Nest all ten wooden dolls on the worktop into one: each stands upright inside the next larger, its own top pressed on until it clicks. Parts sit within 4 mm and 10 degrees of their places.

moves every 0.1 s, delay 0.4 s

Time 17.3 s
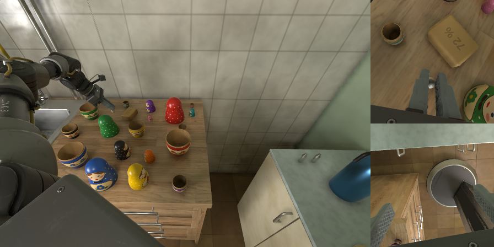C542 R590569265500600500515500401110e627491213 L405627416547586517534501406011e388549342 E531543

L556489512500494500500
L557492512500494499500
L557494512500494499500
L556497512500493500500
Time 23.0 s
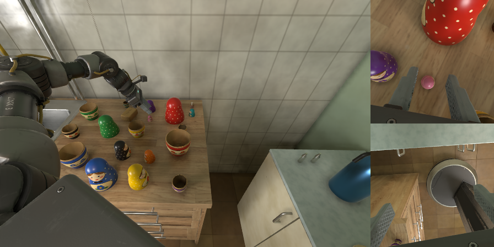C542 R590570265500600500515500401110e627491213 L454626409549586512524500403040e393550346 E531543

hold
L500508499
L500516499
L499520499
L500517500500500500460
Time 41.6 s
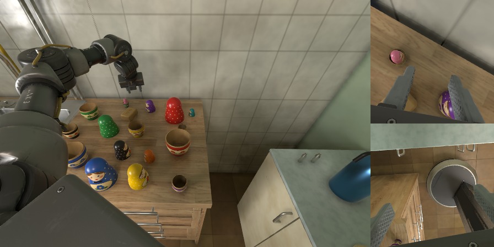C542 R590569265500600500515500401110e627491213 L433613436486586548596500528047e407547353 E531543

L555485488499497500500e550471505
L555487488500497500500e549478503
L555489489500497500500e550486502
L556493489500497500500e554488499
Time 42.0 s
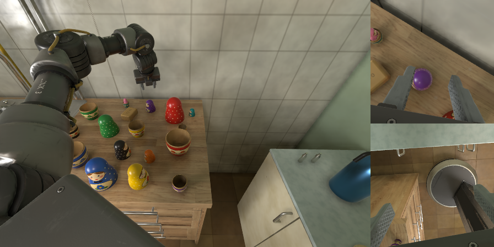C542 R590569265500600500515500401110e627491213 L454605432484586548595500531047e420539357 E531543

L555498488499497500500e555492497
L556502488500497500500
L555511489500497500500
L551520490500498500500
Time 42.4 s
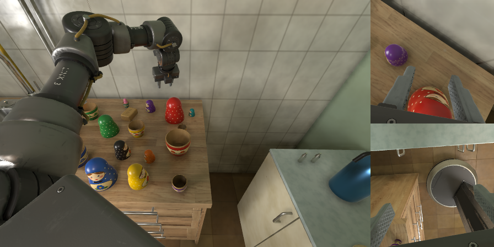C542 R590569265500600500515500401110e627491213 L475601428482586547594500535047e439530359 E531543

L540533492500498500500
L530542494
L516545496500499500500
L507540498
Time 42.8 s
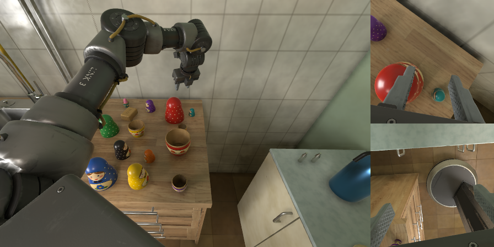C542 R590569265500600500515500401110e627490213 L497603424480586546592500539047e461529358 E531543

L501529500
L500520500
L500509500
hold
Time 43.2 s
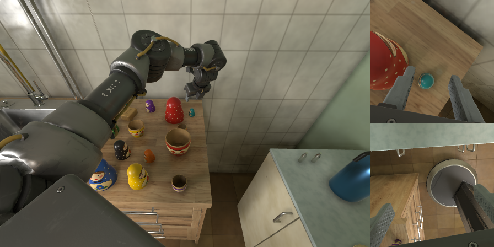C542 R590569265500600500515500401110e627490213 L507618421479586546591501541047e475539356 E531543

hold
hold
hold
hold
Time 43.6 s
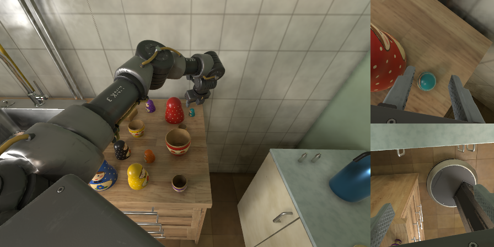C542 R590569265500600500515500401110e627490213 L508625422479586546591500541047e476545357 E531543

L499500500
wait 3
L499505499
L499510498
L499517498
L499520499
L499518500
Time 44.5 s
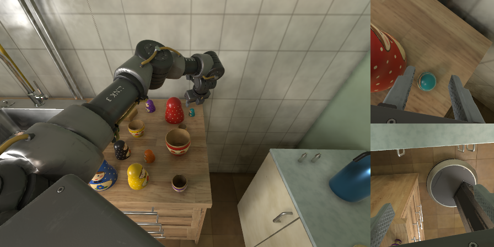C542 R590569265500600500515500401110e627490213 L508625422479586546591500541047e476545357 E531543

L500512500500500500460
L500506499500500500460
L500503499500500500460
L500501500500500499469
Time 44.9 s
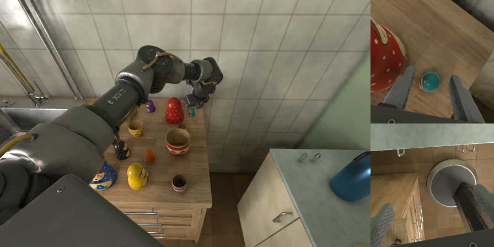C542 R590569265500600500515500401110e627490213 L507632421479587546591500541047e476549357 E531543

hold
hold
hold
hold
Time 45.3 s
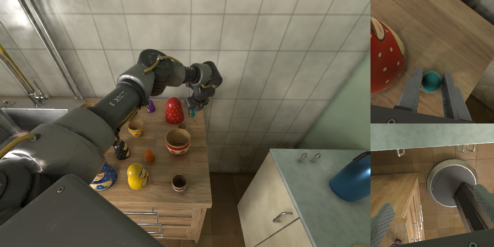C542 R590569265500600500515500401110e627490213 L507634421479586546591500541026e476551357 E531543

L500493500
L500483500
L500467500
L499456500e497470498
L495447501e494465498
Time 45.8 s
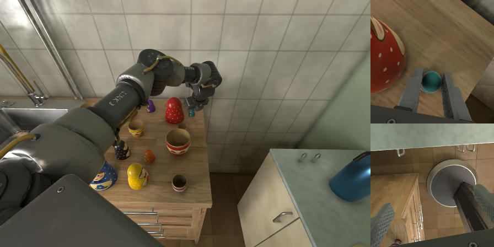C542 R590569265500600500515500401110e627490213 L507634421480587545591500541026e476551358 E531543

L489444502e488462497
L477448504
L466456507
L454468510
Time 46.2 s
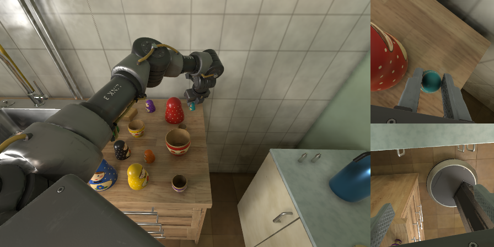C542 R590569265500600500515500401110e627491213 L507621421480587546591499541026e474544357 E531543

L447478511
L444489511
L443496512
L443503512500500501500
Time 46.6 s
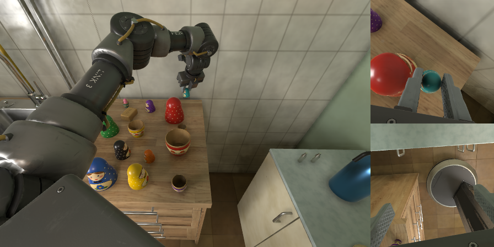C542 R590569265500600500515500401110e627491213 L497602423480587546591499541026e466530357 E531543

L443506512
L443509512
L444511512
L444515511e460508494
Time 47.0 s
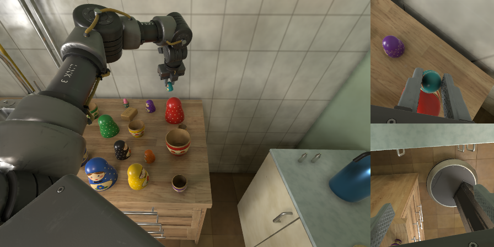C542 R590569265500600500515500401110e627491213 L476598428480587545591500541026e447527358 E531543

L444516511
L445517511
L447518511e467519494
L447520511e468522493
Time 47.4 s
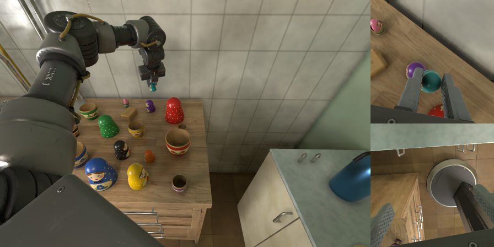C542 R590569265500600500515500401110e627491213 L453602432479587545591500541026e430530357 E531543

L448520511e472524494
L453519509
L461517507
L473512505
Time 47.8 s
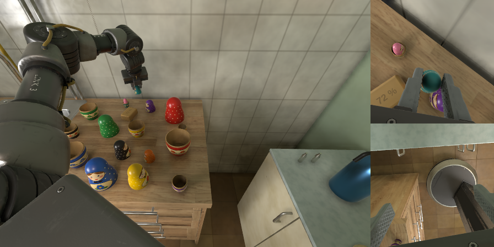C542 R590569265500600500515500401110e627491213 L432609436479587545591500541026e416534355 E531543

L482508503
L492503502
hold
L500499500
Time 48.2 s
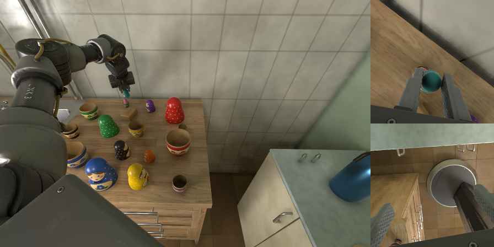C542 R590569265500600500515500401110e627491213 L415616440479587545591500541026e408542353 E531543

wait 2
L501508500
L501516500
L501522500
L500521500
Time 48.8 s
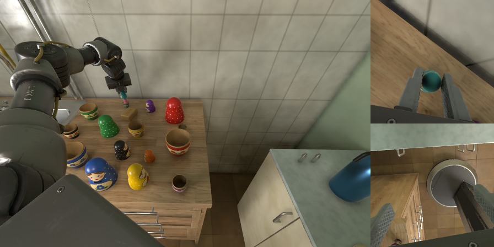C542 R590569265500600500515500401110e627491213 L411618441479587545591500541026e406544353 E531543

L500518500
L500513499
L500507499
L500503499
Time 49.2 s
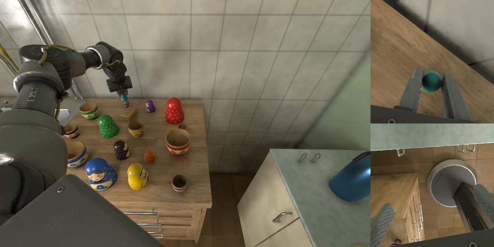C542 R590569265500600500515500401110e627491213 L411623441479587545591500541026e407546353 E531543

hold
hold
L500495500
L501486499
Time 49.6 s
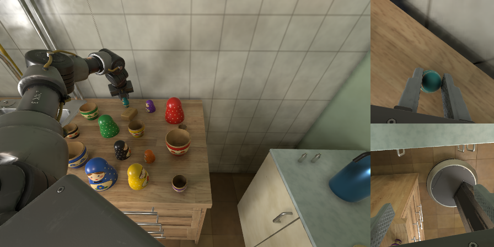C542 R590569265500600500515500401110e627491213 L411628441479586546591500541026e407549354 E531543

L510475494
L521469486
L533467479
L540470474500500500500
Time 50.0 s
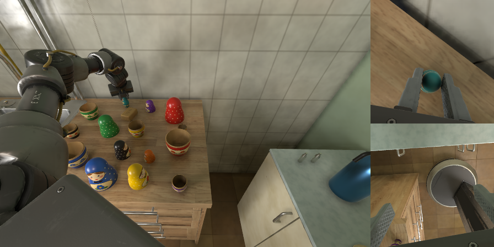C542 R590569265500600500515500401110e627491213 L411627440479587546591500541026e407549354 E531543

L544474472e504483499
L545478471e509483501
L546480471e516479503
L547482471e521474503
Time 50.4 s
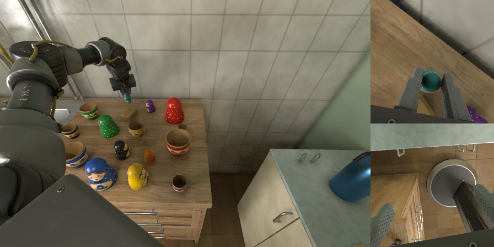C542 R590569265500600500515500401110e627491213 L420616435480586546591500541026e405543352 E531543

L547483470e526471503
L548484469e530470503
L548486469499500500500e533470502
L549488469e538467500
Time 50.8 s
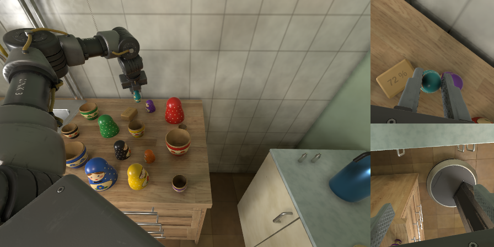C542 R590569265500600500515500401110e627491213 L438607424480586546591500541026e408537352 E531543

L549491469e541472500
L549492469e544473498
L547496469e544480498
L546500470e544485498
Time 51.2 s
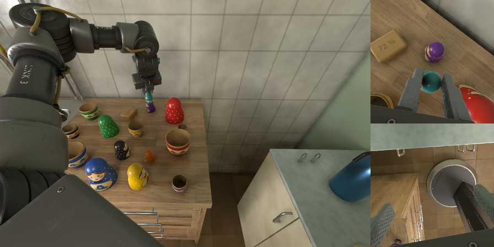C542 R590569265500600500515500401110e627491213 L456601412480586546591500541026e418525353 E531543

L540507474e541489498
L532513480e536493498
L519515488
L509514494
